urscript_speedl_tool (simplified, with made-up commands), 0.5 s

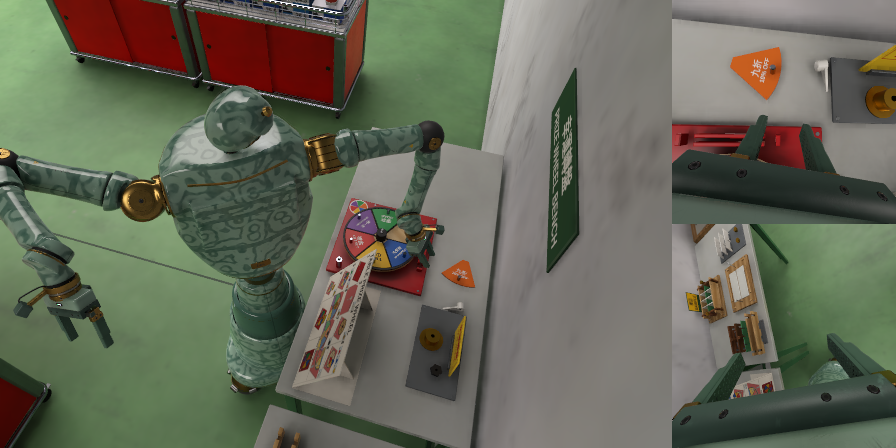R -531 997 399, 20 84 -50, -89 38 27, 110. L 356 1387 858, 46 86 -23, -45 0 -89, 44. Base. Camera 1501, 2 81 59, 100 -2 0

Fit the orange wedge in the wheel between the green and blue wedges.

right: speedl(in_tool([0.000, 0.000, 0.000, 0.00, 0.00, 0.00]), a=5)
right: rq_move(0)
left: speedl(in_tool([0.108, -0.073, 0.128, 0.02, 0.30, -0.02]), a=5)
left: rq_move(153)
set_base([0.000, 0.000, 0.000])
